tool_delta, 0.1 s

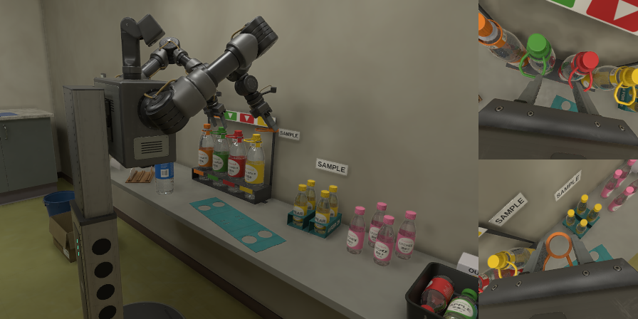R 150 218 1330, 58 80 15, 26 0 -97, 49. L -89 265 1606, 30 88 37, 77 0 -63, 60. Base. Camera 629, 1 27 96, 100 -4 0

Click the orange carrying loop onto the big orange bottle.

R500474489502501497490 L500500500 B500500500
